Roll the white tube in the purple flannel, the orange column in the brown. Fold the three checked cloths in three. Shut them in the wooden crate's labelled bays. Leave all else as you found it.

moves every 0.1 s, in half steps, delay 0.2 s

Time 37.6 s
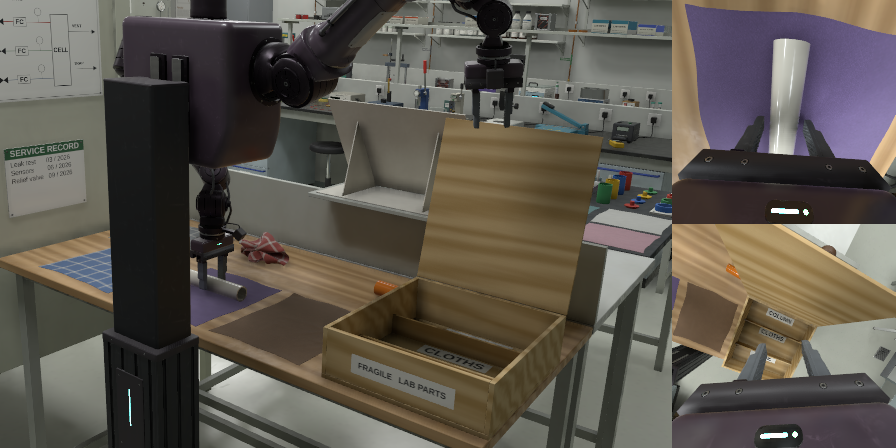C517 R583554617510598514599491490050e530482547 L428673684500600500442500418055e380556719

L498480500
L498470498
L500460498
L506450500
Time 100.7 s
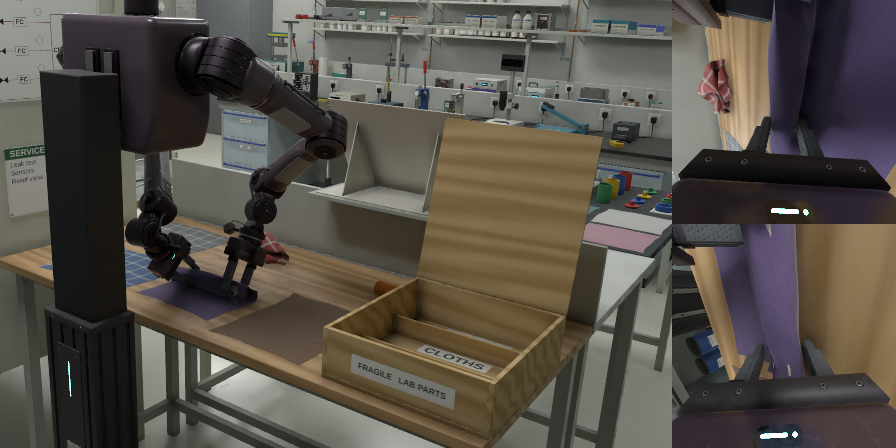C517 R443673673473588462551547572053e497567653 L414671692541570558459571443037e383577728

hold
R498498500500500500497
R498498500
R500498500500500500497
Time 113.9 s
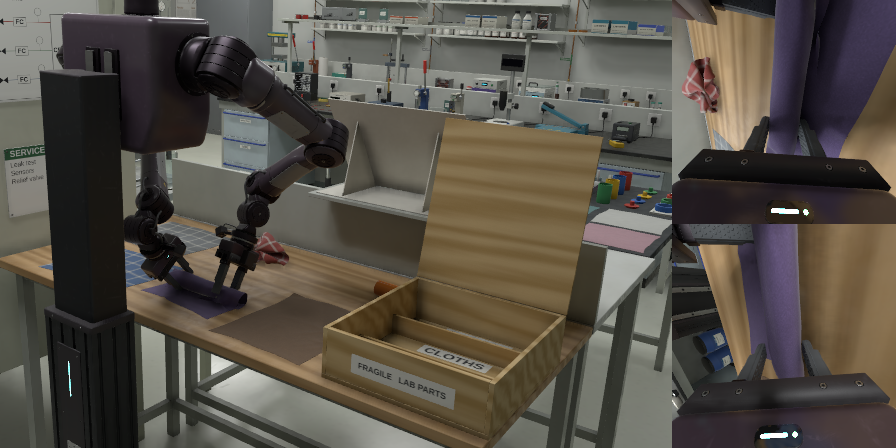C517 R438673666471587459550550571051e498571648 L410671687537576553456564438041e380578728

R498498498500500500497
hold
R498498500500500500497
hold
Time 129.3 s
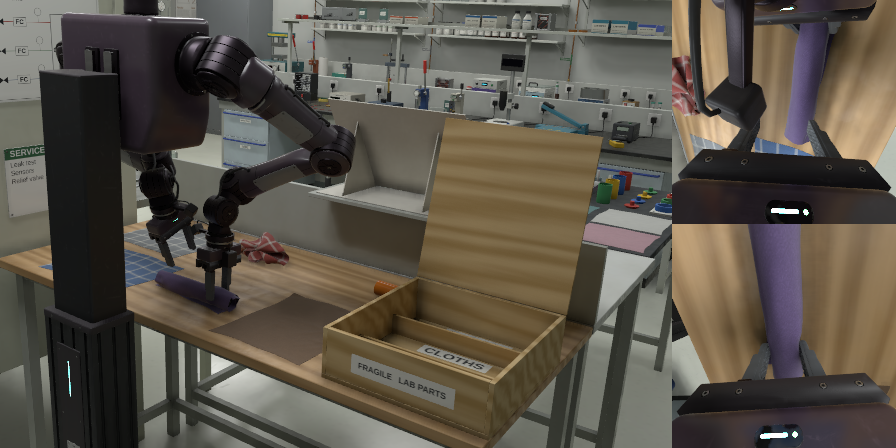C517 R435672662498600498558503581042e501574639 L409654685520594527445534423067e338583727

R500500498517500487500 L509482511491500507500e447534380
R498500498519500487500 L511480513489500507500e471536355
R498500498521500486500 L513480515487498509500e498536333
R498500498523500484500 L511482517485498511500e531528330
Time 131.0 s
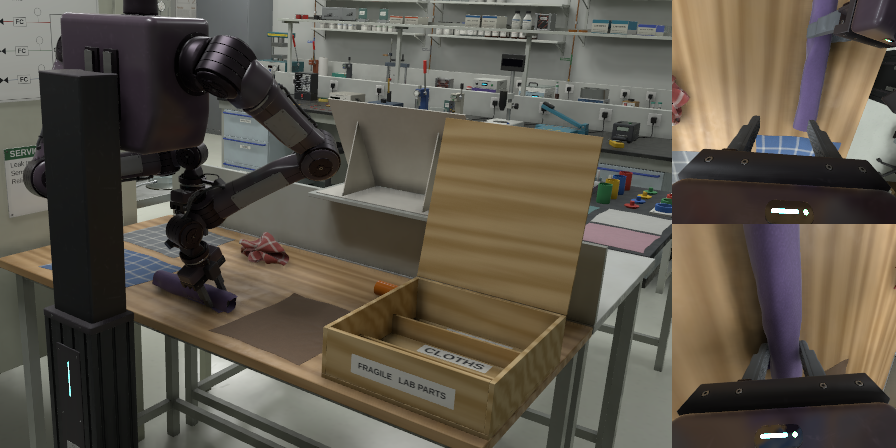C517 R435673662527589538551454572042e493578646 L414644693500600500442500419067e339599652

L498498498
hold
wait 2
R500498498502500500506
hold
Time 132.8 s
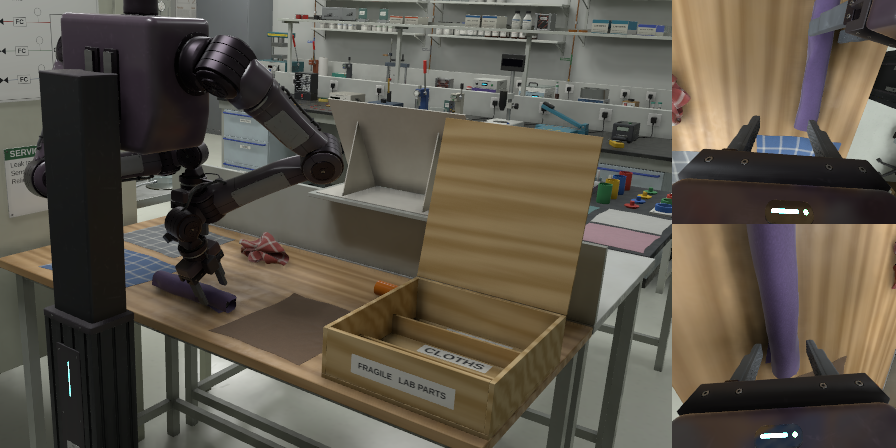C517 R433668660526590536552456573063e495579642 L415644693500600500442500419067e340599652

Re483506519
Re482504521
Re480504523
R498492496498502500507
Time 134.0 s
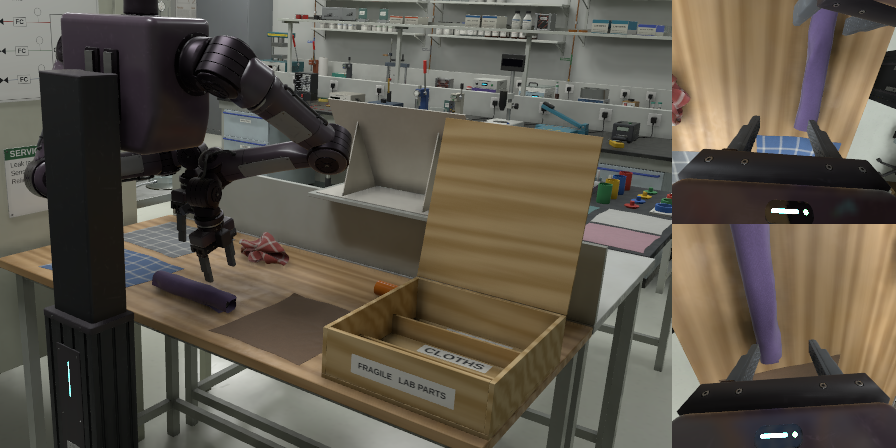C517 R437656666513597519556477579070e500573643 L415644693500600500442500419067e340599652

R516460523481500513500e525428520
R513468519485500511500e517444511
R507480513489500507500e511462509
R503488508494500504500e506476506
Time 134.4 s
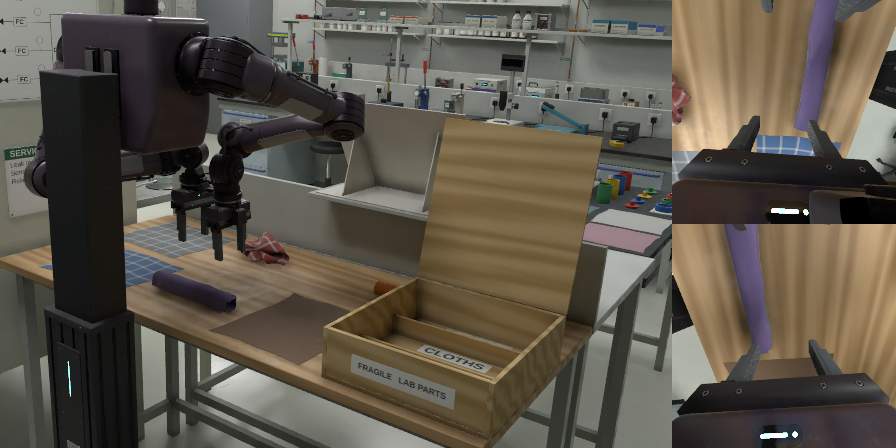C517 R442646672503600504558495581070e507556649 L415644693500600500442500419067e340599652

Re502492502
hold
hold
hold
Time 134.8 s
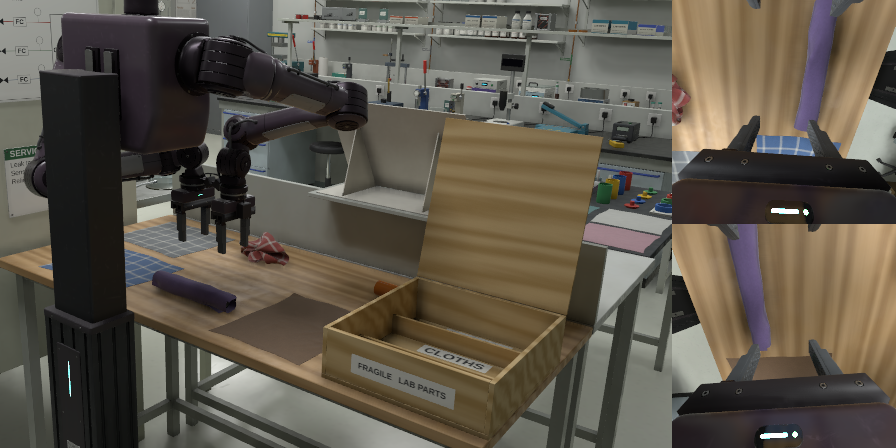C517 R443644673500600500558500582070e508550650 L415644693500600500442500419067e340599652

B500498500
B500492500
B500482500
B500472500
B500464500
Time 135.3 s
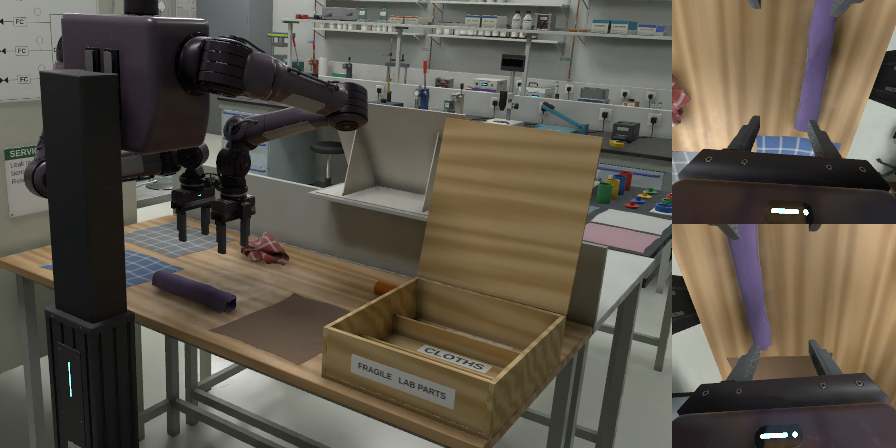C517 R443644673500600500558500582070e509551650 L415644693500600500442500419067e341599651

B500456500
B500450499
B499445499
B499443500
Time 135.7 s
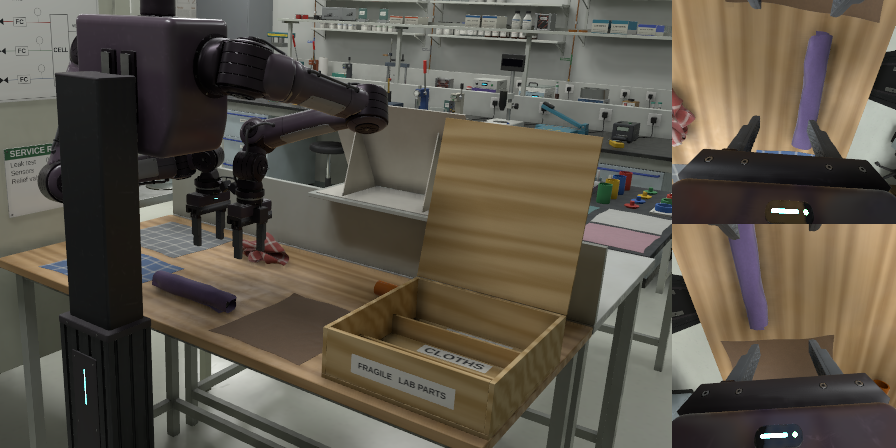C517 R456644664500600500558500581070e522551640 L428644684500600500442500419067e353599643

B500441500
B500442499
B500444499
B500448500
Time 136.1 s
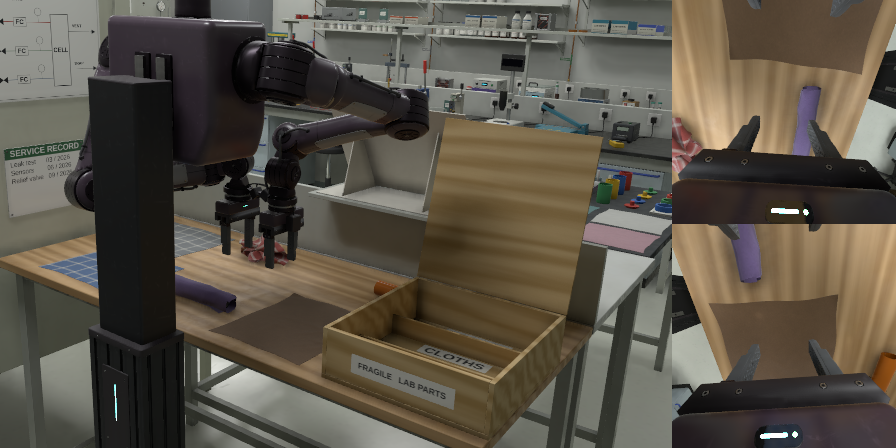C517 R477644649500600500558500581070e542551626 L449644669500600500442500419067e374599628

B500454500
B500461500
B500469500
B499478500
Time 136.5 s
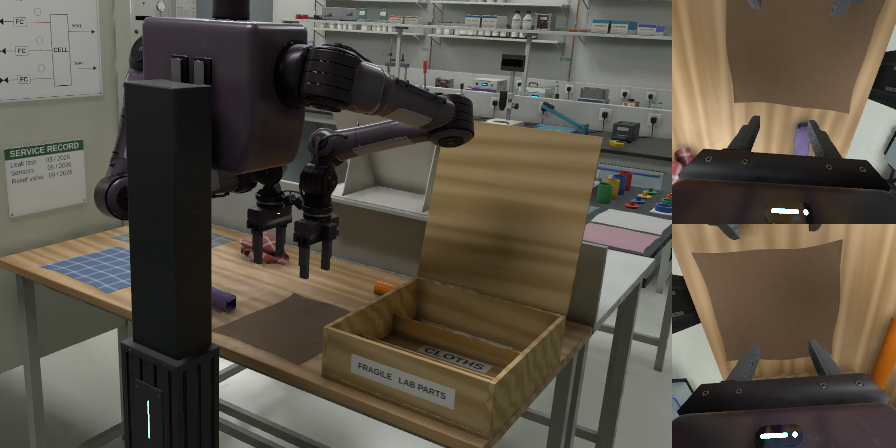C517 R497644635500600500558500581070e561551612 L469644655500600500442500419067e393599614

B499487500
hold
hold
hold
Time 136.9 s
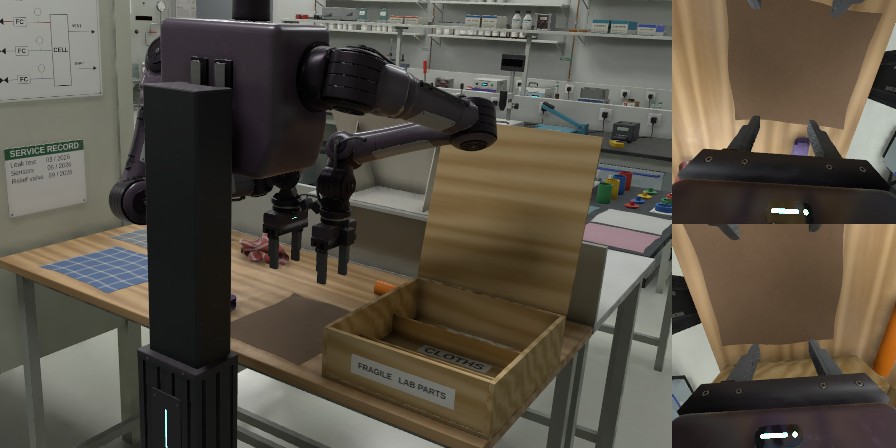C517 R505644629500600500558500581070e569551606 L477644649500600500442500419067e401599608

hold
hold
hold
hold
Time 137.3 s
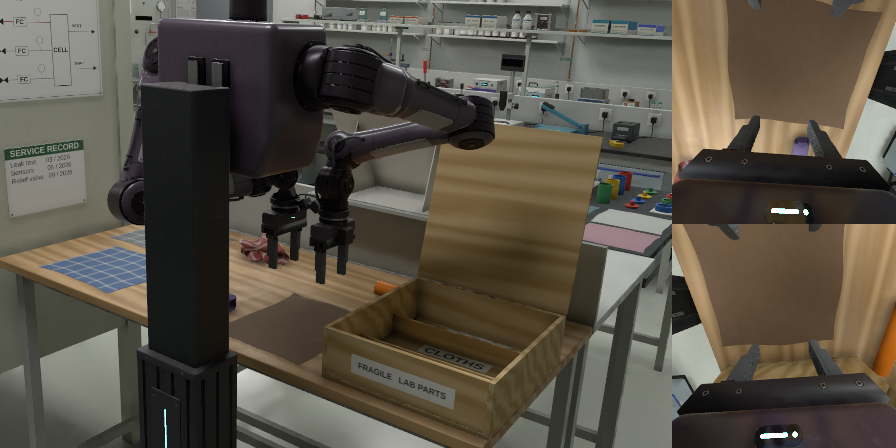C517 R504644629500600500558500581070e569551606 L476644649500600500442500419067e401599608

hold
hold
R500498498 L506500504
R504498494500500500497 L515500511502500498500
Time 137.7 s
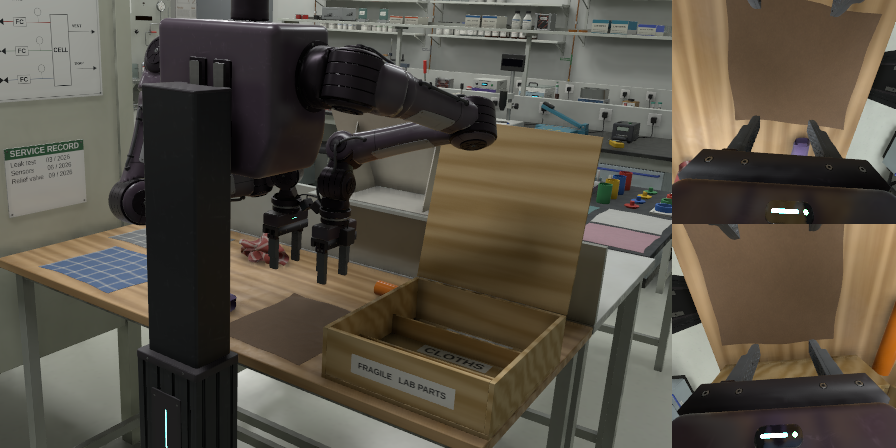C517 R505644629500600500558500581070e569551606 L476644649500600500442500419067e401599608

R509496491 L532502522506500496500
R513496487 L546504534508500495497
R517496483 L559506545509500493500
R519494481500500500497 L567506549509500493500
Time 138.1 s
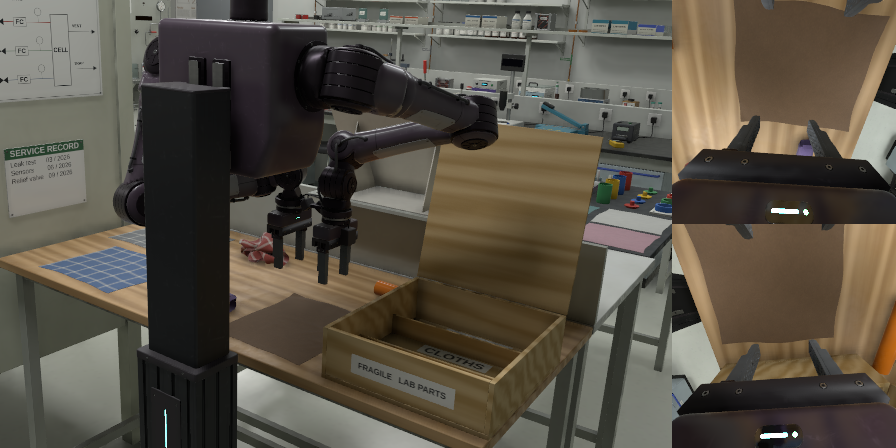C517 R505644628500600500558500581070e570550604 L480644652501600502442503419067e404600612

R521494482 L571506549509500493500
R521494482500500500497 L573508546511498491500
R519494481 L575510540511500491500
R515494481500500498497 L578512534511502491500
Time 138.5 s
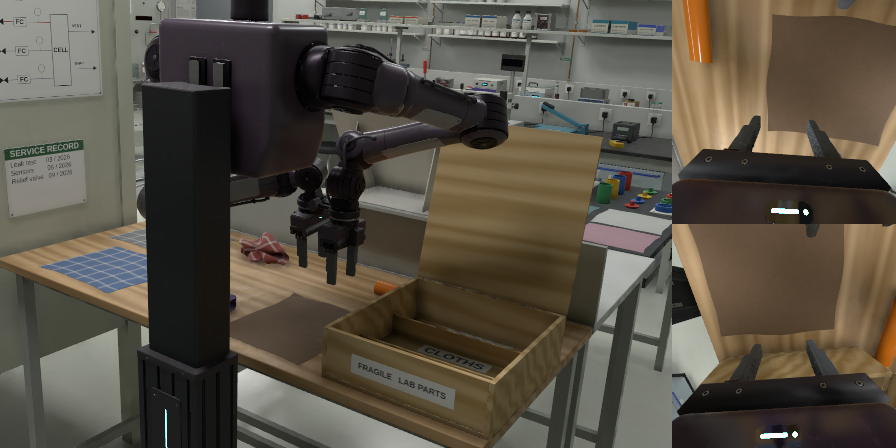C517 R510643624500600500558500581064e574549599 L495646663506599509442510419064e413604625

R513494483 L580514526509504491500
R513496485500500500497 L581516518509506493497
R511496485 L583516512509506493500
R511496485 L584518508509506493500
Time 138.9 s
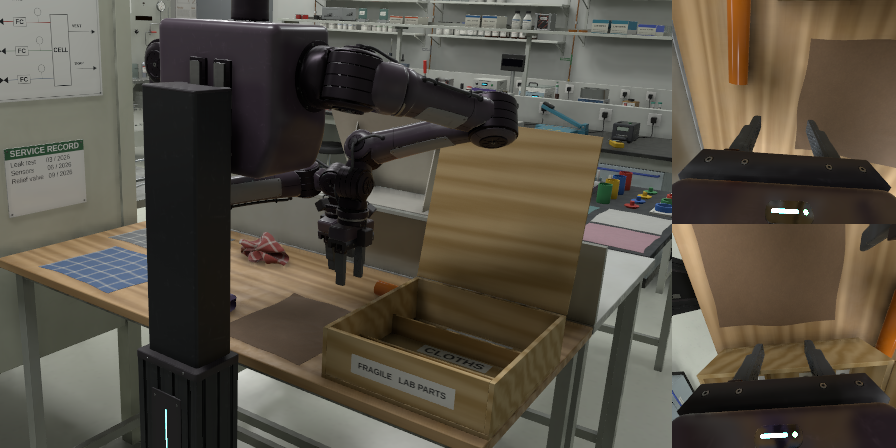C517 R514642621500600500558500581058e577547593 L513649670512598516442520421064e421604643

R511496487 L584518504507506490500
R511496489500500500497 L582518504507506490500
R509496489 L572516503507504492500
R507498490 L560512502506504494500
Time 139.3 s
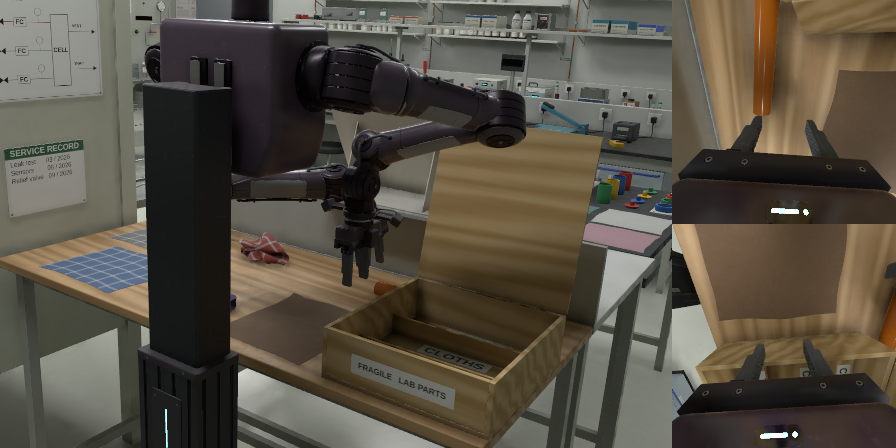C517 R518641618500600500558500581055e579546587 L532654673517596522440528425061e434599656

R503498492 L542508501504504494500
R500498496 L524504500
R498498498 L508500499
hold
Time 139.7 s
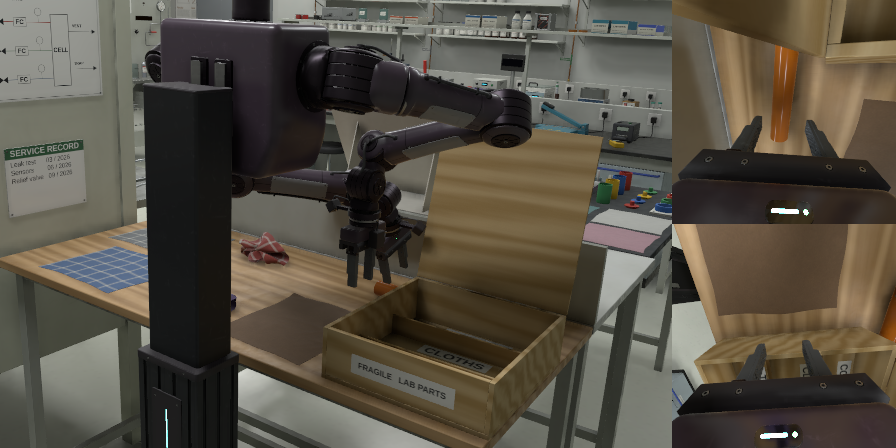C517 R520641616500600500558500581052e580545584 L546657674521594526439534428061e445593661

hold
hold
hold
hold
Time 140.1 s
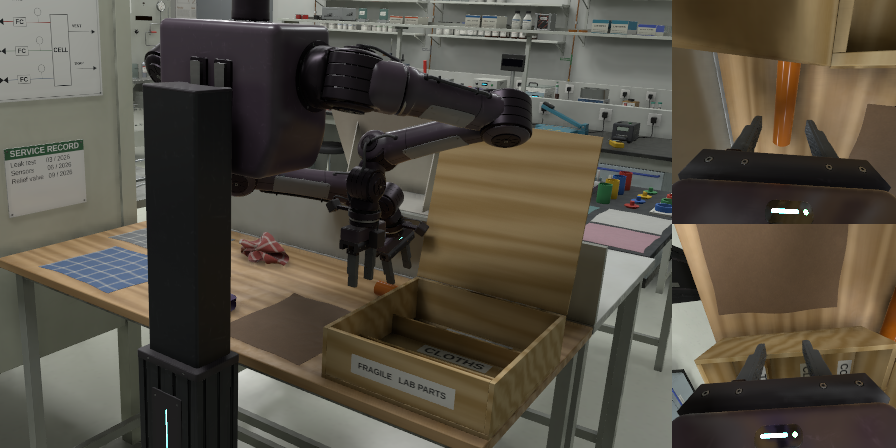C517 R520641615500600500558500581052e580545583 L547657674522594526439534429061e446593661

L496498498
R496498502
L496500498
hold
L496498500
hold
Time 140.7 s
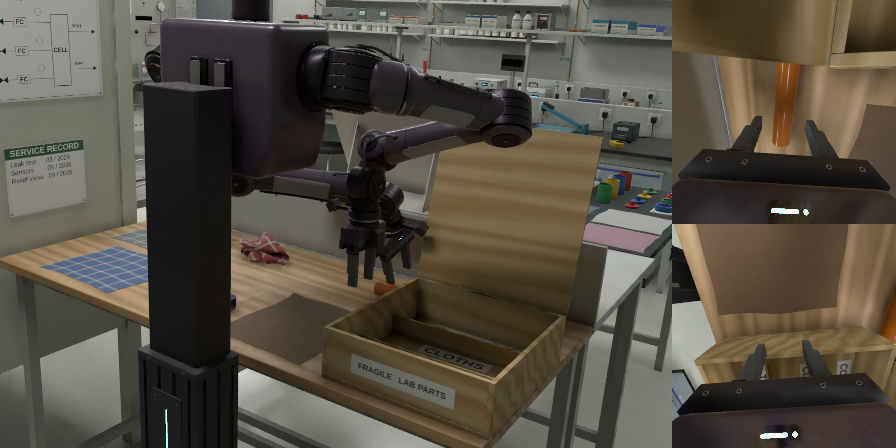C517 R520641616500600500558500581052e580545584 L547657674522594526439534429061e446593661

L498500500500500500497
L500506502
L502514504
L503524508500500500495
L505534508500500498496
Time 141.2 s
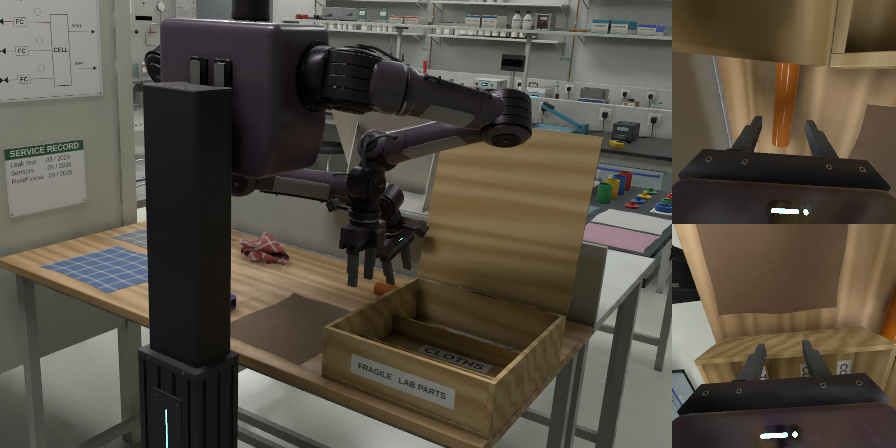C517 R520641616500600500558500581052e580545584 L547658674522594526439534428061e447592661

L507540511
L507538511
L505532508
L504524506
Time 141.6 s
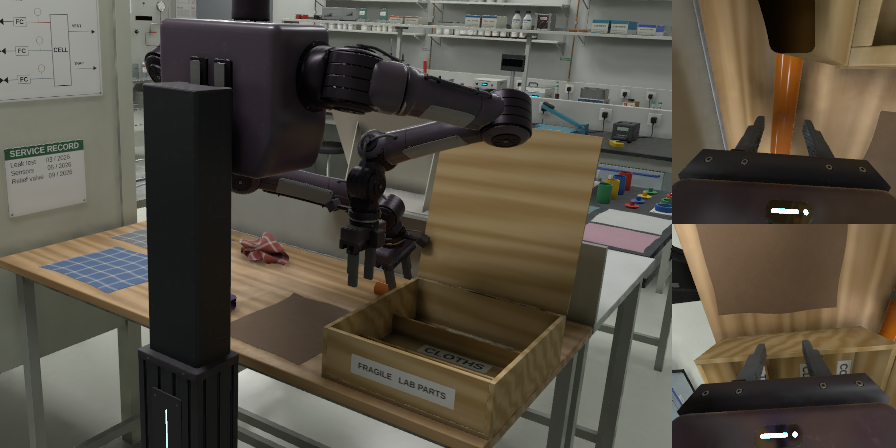C517 R520641616500600500558500581052e580545584 L549666676522594526439534428054e450591661

L502518506
L500514504
L500510502
hold
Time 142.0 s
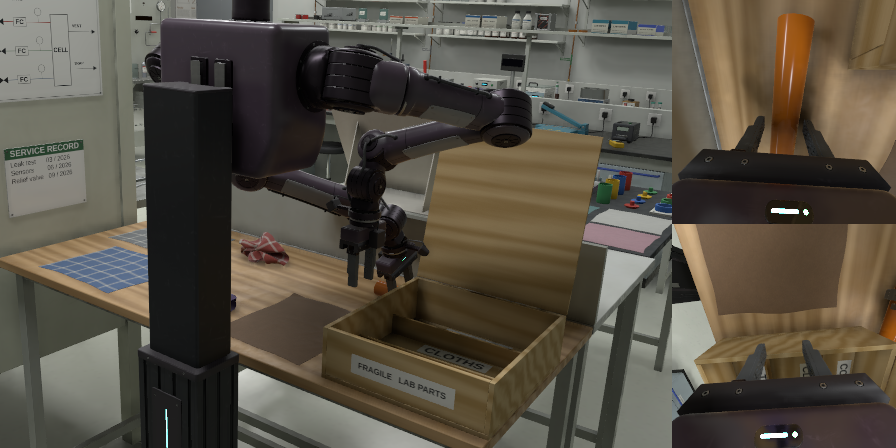C517 R520641616500600500558500581052e580545584 L551672678523594526439534428054e454589660

L498500500
hold
L496498500500500500496
hold
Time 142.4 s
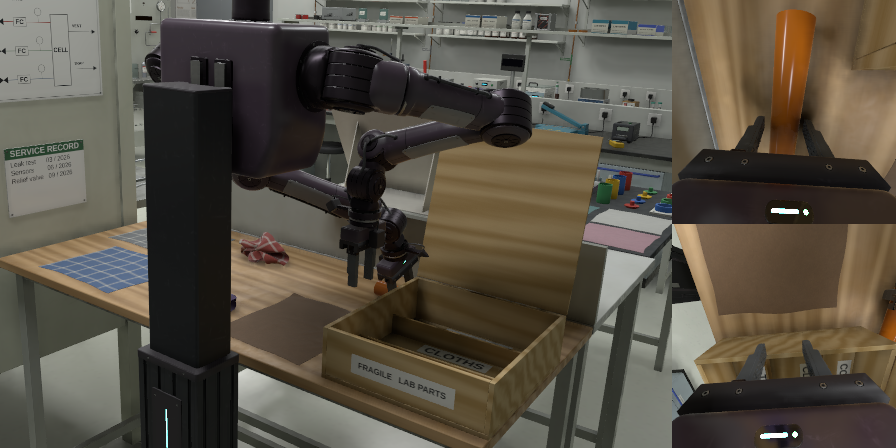C517 R520641616500600500558500581052e580545584 L551674679523594526439534428054e455588660

hold
hold
hold
L496498500500500500496
hold
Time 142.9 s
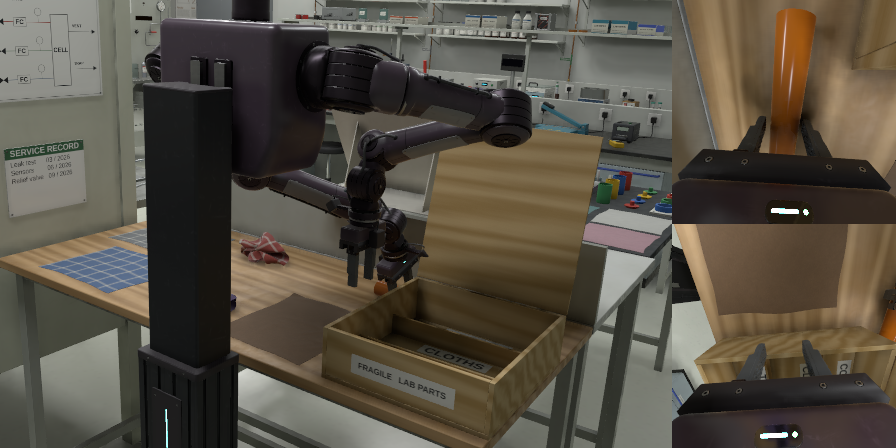C517 R520641616500600500558500581052e580545584 L551674679523594526439534428050e455588660

L498498500500500500496
hold
L498496498500500500496
hold
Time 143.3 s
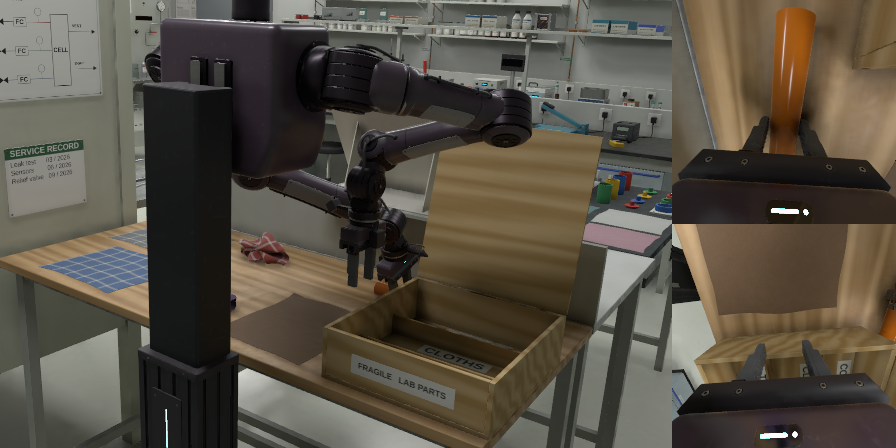C517 R520641616500600500558500581052e580545584 L551674679522594526439534428042e455588660

L496496498500500500496
hold
L498498500500500498496
hold
hold
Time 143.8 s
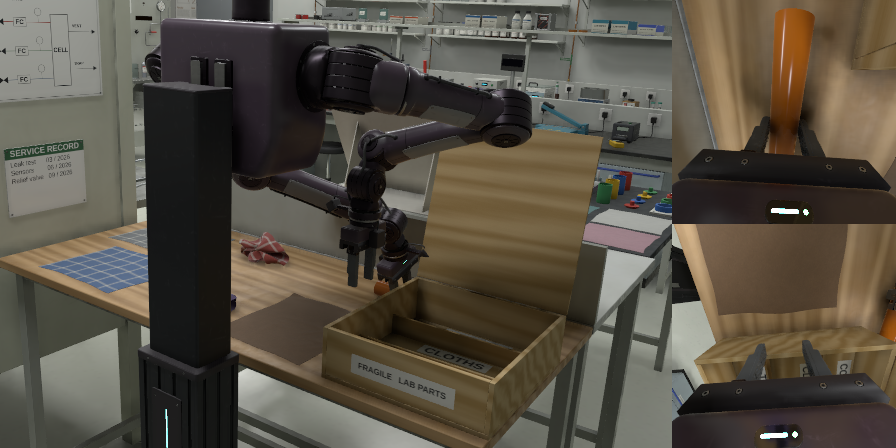C517 R520641616500600500558500581052e580545584 L551674678522594526439534428039e455588660

hold
L496498500500500500500
L496494500
L494490502
L492482501
L486474503
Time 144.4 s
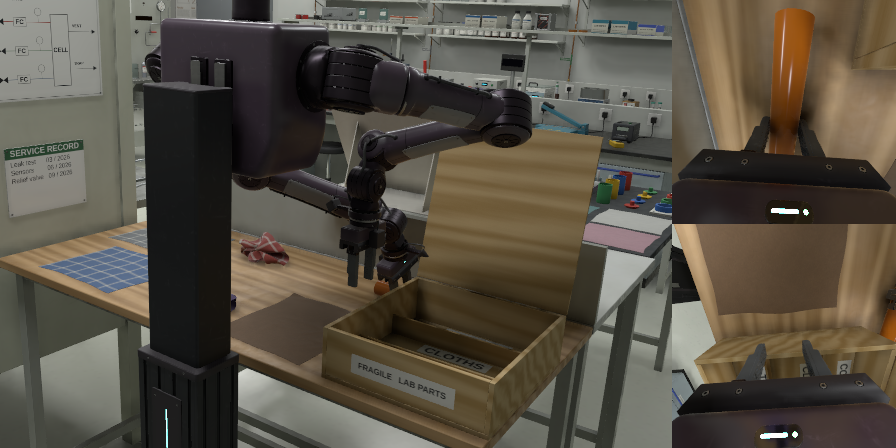C517 R520641616500600500558500581052e580545584 L551673679522594526439534429039e455588660

L477468506
L467468512
L456472521498496500500
L444480528498492502500
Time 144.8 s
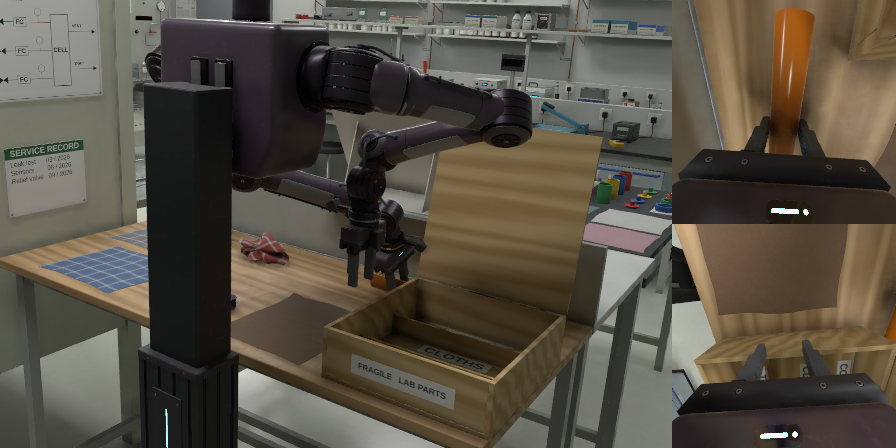C517 R520641616500600500558500581052e580545584 L548668680522594526439534429039e450590662

L436484529498492502500
L432486527498492502500
L431488515496492504500
L427492490494494506500
